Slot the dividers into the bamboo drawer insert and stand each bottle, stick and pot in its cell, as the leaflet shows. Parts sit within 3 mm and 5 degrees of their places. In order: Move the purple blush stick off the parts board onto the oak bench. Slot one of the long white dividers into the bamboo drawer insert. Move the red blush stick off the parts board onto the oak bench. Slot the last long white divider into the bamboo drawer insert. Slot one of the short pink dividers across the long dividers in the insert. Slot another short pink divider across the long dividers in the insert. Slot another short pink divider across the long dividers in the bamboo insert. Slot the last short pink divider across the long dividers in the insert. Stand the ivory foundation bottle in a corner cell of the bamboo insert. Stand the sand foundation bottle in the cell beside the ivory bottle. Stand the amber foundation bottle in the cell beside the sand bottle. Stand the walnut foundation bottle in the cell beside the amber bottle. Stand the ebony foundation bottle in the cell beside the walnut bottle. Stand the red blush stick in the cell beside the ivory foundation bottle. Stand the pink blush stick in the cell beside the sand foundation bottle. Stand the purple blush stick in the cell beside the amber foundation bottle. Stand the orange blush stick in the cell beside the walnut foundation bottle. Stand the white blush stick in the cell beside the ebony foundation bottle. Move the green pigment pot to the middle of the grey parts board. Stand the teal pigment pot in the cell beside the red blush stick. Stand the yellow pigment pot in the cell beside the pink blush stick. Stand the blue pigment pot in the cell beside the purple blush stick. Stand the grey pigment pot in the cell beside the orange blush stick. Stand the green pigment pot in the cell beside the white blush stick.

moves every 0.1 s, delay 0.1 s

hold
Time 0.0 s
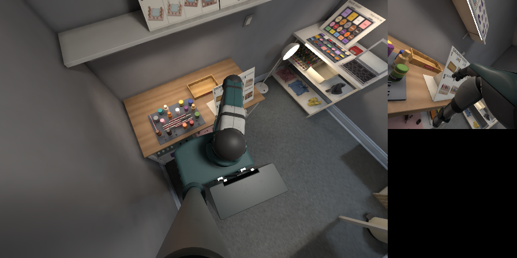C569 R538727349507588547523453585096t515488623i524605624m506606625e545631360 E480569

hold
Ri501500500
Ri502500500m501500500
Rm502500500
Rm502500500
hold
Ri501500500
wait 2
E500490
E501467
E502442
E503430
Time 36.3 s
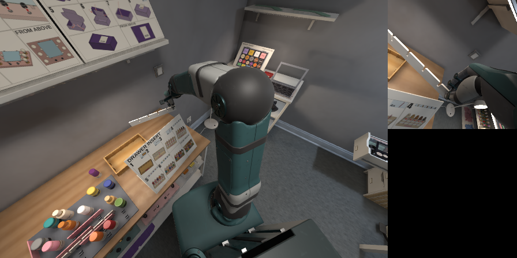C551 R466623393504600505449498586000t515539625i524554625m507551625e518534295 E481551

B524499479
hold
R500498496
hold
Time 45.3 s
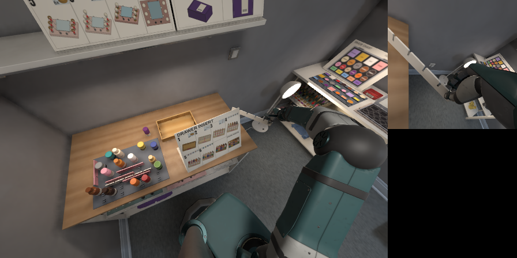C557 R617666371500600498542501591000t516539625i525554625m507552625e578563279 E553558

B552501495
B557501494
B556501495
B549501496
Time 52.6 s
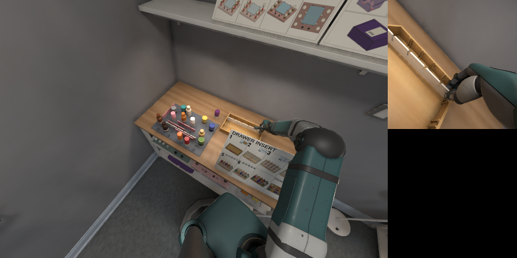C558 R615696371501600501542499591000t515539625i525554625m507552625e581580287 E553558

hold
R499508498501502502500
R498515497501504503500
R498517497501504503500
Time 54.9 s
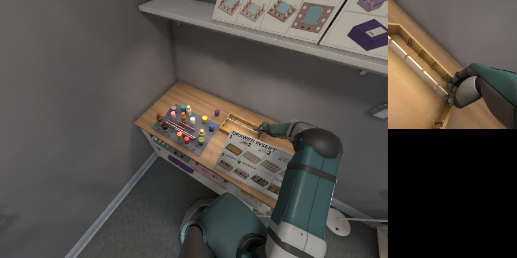C558 R614698370497600502547500588014t515532624i524562625m507562625e581581288 E553558

R500485500
R500491500
R500496500
hold
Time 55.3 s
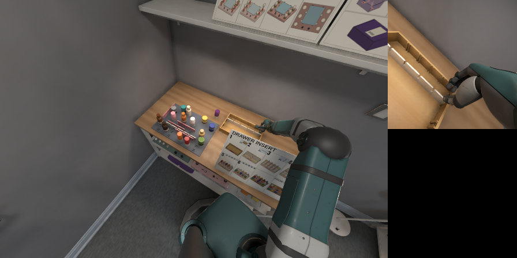C558 R614692370497600502547499588014t515532624i524562625m507562625e580577286 E553558

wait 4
R501500500
hold
hold
hold
R497490497t500505500i500496500m500495500
R494480494501500500500
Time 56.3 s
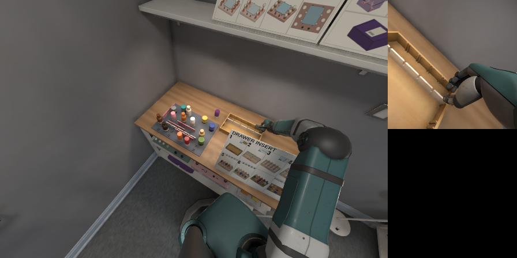C558 R615692370497600502547500588014t515532624i524562625m507562625e580576286 E553558

R490468491502500500500t500505500i500495500m500495500
R488459489502500500500t500503499i500498500m500498499
R486455488502499500500t501512496i499494498m499494497
R486455488502499500500t500504499i499498499m500497499
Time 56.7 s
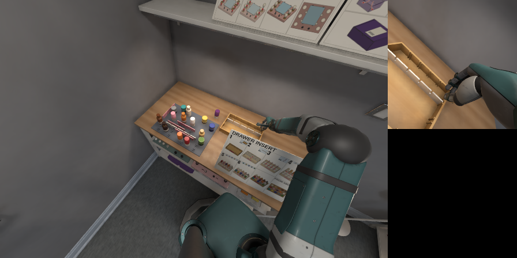C558 R611679366497600505547497588004t515537624i524557625m507557625e577565280 E553558

R486456488502499500500t501509497i499496498m500495498
R487459489502499500500t501512495i499494498m500494498
R490468492t499494501i501503501m500503501
R493479495t499496501i500502501m500502501
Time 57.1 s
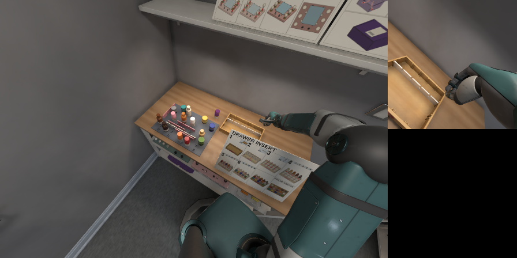C558 R605660361498600509546493589000t516545622i523554624m507552623e571551269 E553558

R497491497500500500500m500501501
R499497500t500502500i500499500m500499500
Rt501509497i499496498m499496498
R500500500t501512496i499494498m499495497
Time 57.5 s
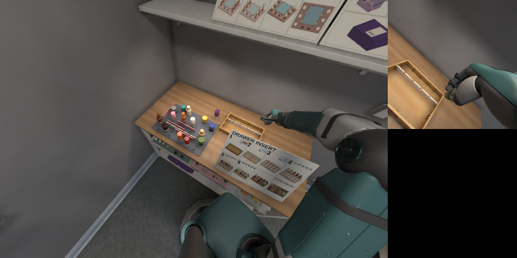C558 R603655360498600509546493589000t515541623i523555625m507554624e569547266 E553558

Rt500495502i501501501m500502501
B499500496
B498500488
B496500478
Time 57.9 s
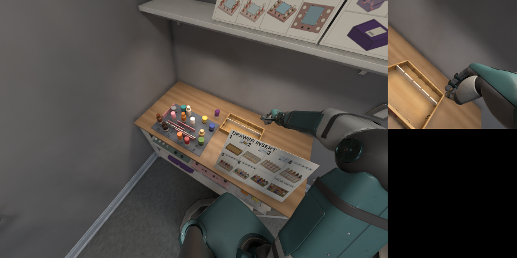C558 R603655360498600509546493589000t515541624i524555625m506554625e569547266 E553558

R501500500 B495500470
B493500462
R501500499 B492500455
B491500447
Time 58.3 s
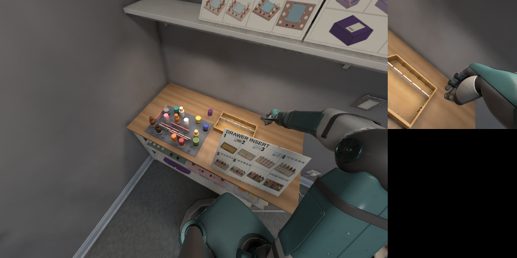C558 R604655360498600509546493589001t515538624i524555625m506555625e569547266 E553558

B490501441
B488501435
B487501431
R500499499 B487501427
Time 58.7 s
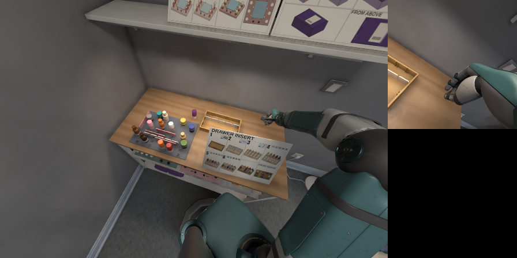C558 R604655360498600509546493589001t515538624i524555625m506555625e569547266 E553558

B487501423
R501500500 B486501420
B486501419
B485501418
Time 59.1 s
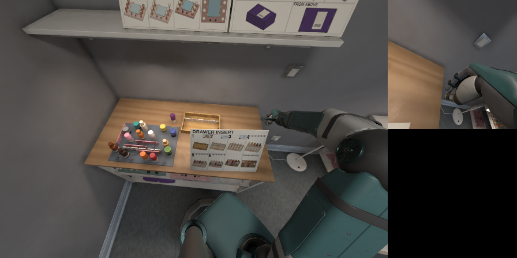C558 R604655360498600509546493589001t515538624i524555625m506555625e569547266 E553558

B486501419
B486501420
B486501422
B487501425
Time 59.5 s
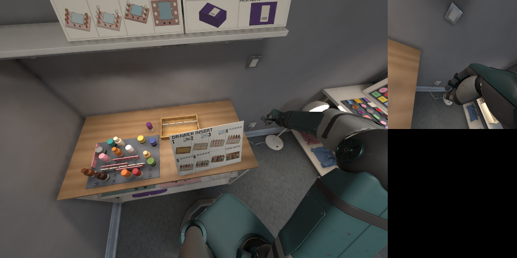C558 R604655360498600509546493589001t515538624i524555625m506555625e569547266 E553558

B488501429
B488501435
B489501441
B491501447
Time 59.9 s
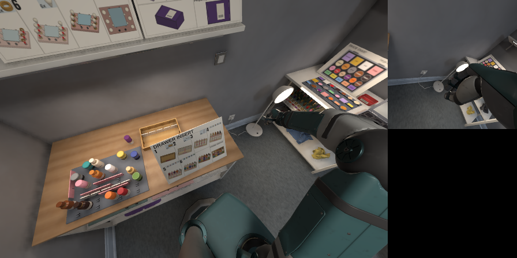C558 R604655360498600509546493589001t515538624i524555625m506555625e568547266 E553558

R500500500 B492501453
B493501461
B495501469
R499500500 B496501478
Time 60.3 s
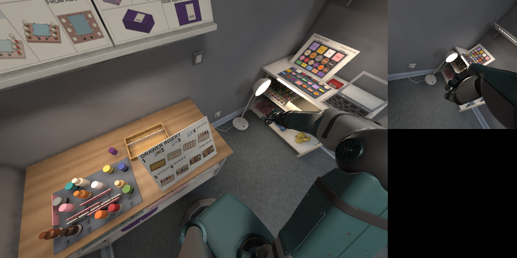C558 R604655360498600509546493589001t515538624i524555625m506555625e569547266 E553558

B497501485
R499500501
B496501500
B490501504
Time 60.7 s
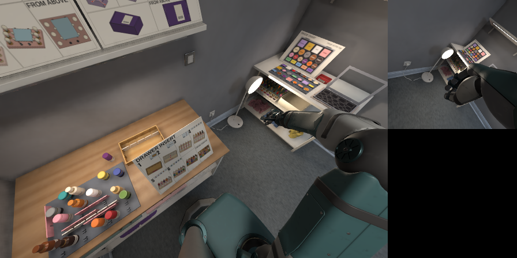C558 R603655360498600509546493589001t515538624i524555625m506555625e569547266 E553558

R500499499 B481500507
B473500511
B466500515
B459500517
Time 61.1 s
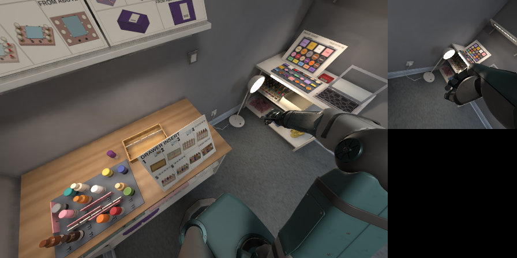C558 R603655360498600509546493589001t515538624i524555625m506555625e568547266 E553558

B452499519
B447499521
R498499499 B442499522
B437498522
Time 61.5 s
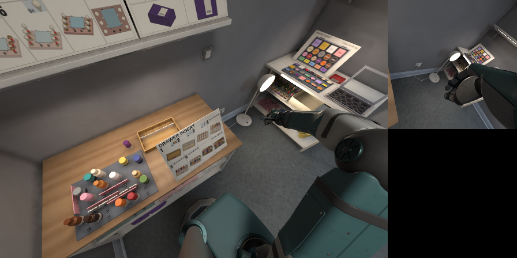C558 R603655360498600509546493589001t515538624i524555625m506555625e569547266 E553558

R500500499500500500500 B434498523
R499499499 B432498522
B430498522
B429498523
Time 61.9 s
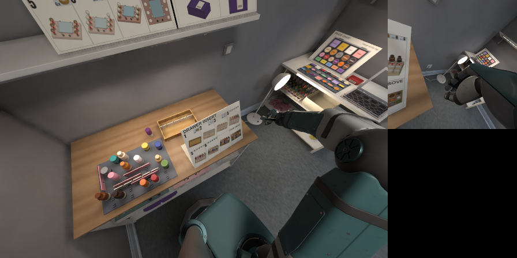C558 R603655360498600509546493589001t515538624i524555625m506555625e569547266 E553558

B429498522
B430498522
B432498520
B435498519
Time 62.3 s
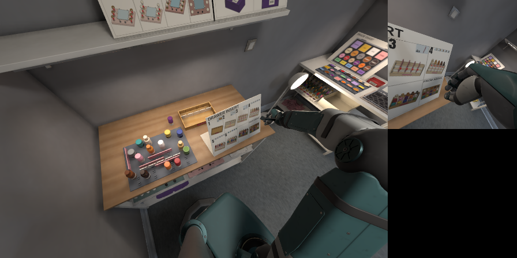C558 R603655360498600509546493589001t515538624i524555625m506555625e569547266 E553558

B439498517
R501500500 B443498516
B448498513
B454499511
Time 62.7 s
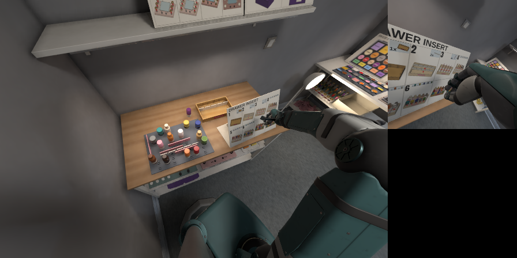C558 R603655360498600509546493589001t515538624i524555625m506555625e569547266 E553558

B461499509
B467499509
B475499507
R500500500 B482499504
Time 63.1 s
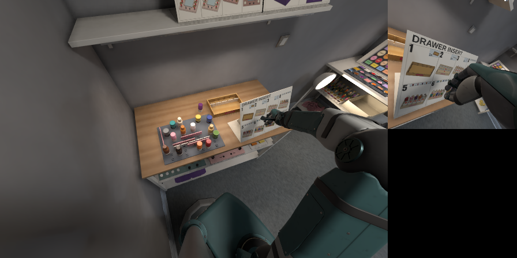C558 R604655360498600509546493589001t515538624i524555625m506555625e569547266 E553558

B490499502
hold
hold
hold
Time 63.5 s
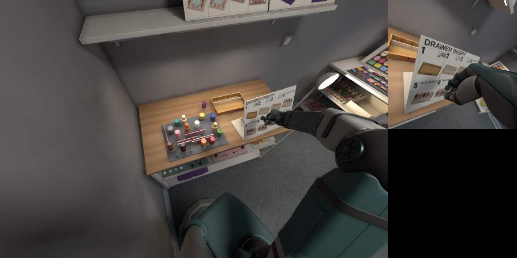C558 R604655360498600509546493589001t515538624i524555625m506555625e569547266 E553558

hold
hold
hold
hold
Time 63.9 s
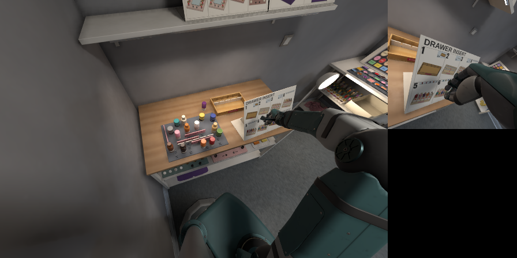C558 R603655360498600509546493589001t515538624i524555625m506555625e569547266 E553558

hold
R489502499500498500500 B500500500
R477506499500496500500
R464509499500494500500
